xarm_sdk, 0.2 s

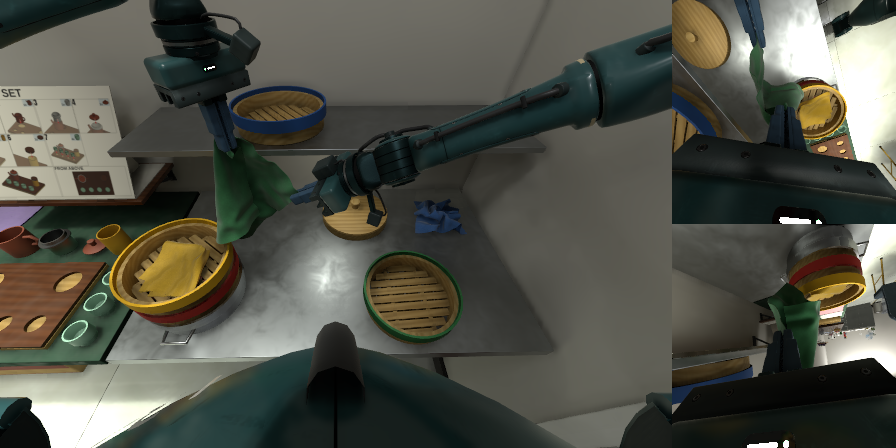R 488 73 299, 28 79 -55, -95 29 -7, 2. L 482 176 418, 1 0 -100, -79 61 -1, 3. Base. Head 0 46. Camera 110 0 611, 70 0 -72, 0 -100 0
right.set_servo_cartesian([488.1, 72.9, 298.5, -172.7, 56.2, -100.7])
right.set_gripper_position(14)
left.set_servo_cartesian([482.4, 176.1, 417.9, -179.4, 0.1, -128.0])
left.set_gripper_position(22)
base.move(0.0, 0.0, 0.0)
head.move(-0.1, 45.8)

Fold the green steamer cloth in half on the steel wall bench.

right.set_servo_cartesian([479.6, 62.4, 300.2, -173.2, 51.6, -99.3])
right.set_gripper_position(0)
left.set_servo_cartesian([475.9, 176.4, 410.1, -179.4, 0.1, -136.4])
left.set_gripper_position(32)
base.move(0.1, 0.0, 0.0)
head.move(0.1, 45.7)
